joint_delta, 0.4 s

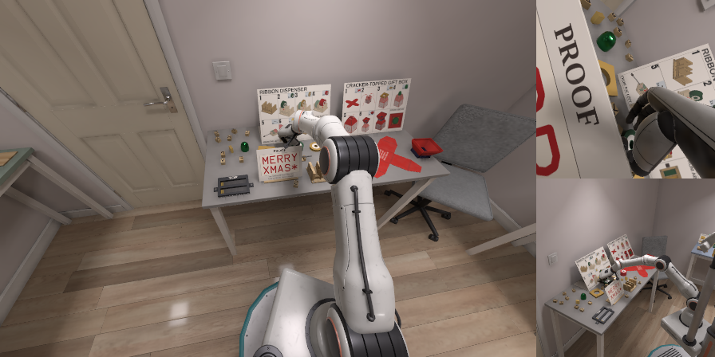R joints -22 50 68 4 28 -59, 815 317 33, 28 -25 -93, 53 84 -7, 19, tips 24 38 155, 24 95 157, 9 62 106, -14 57 93, -30 55 85. Torso joints 460. Base. Camera 15 183 721, 60 21 -77, 33 -95 0

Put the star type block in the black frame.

R499507504507487500499t499501501i500500500m500500500r500500500l500500500
